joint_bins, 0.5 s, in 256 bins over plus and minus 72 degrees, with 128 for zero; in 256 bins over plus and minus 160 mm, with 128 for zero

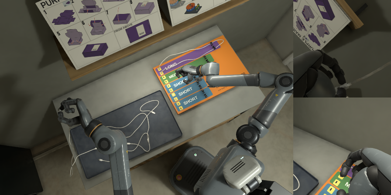R joints 78 112 -99 127 82 -19 60, 535 -334 172, 8 50 -86, 98 -18 -1, 13, tips 17 26 107, 26 67 108, 6 44 75, -13 40 67. L joints 123 69 -89 86 48 -45 -23, 722 224 727, 81 58 4, -58 81 0, 0, tips 17 -34 107, 25 -55 109, 6 -45 63, -14 -43 56. Torso joints 648. Base. Camera 325 154 1508, 22 -19 -96, -78 -62 -5

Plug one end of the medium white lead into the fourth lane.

128 128 128 128 128 128 128 34 128 128 128 128 128 128 128 128 128 128 128 128 126 125 128 146 140 110 151 0 128 128 128 128 128 128 128 128 128 128 128 128 128 128 128 128
